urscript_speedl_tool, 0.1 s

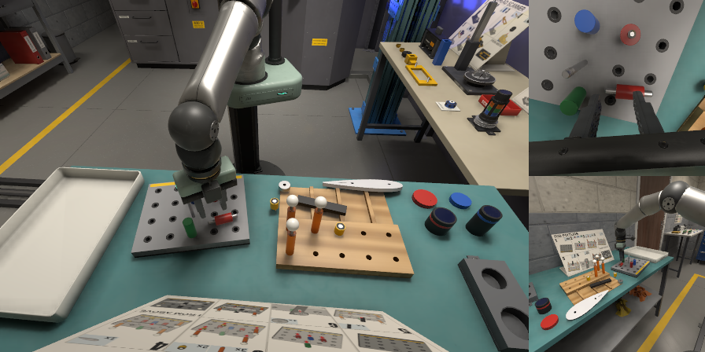R -122 455 363, -3 100 6, 89 0 46, 38. Base. Camera 538, -1 70 71, 100 1 0

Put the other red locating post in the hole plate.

speedl(in_tool([-0.008, 0.000, -0.002, 0.01, -0.41, -1.23]), a=5)
rq_move(166)
set_base([0.000, 0.000, 0.00])
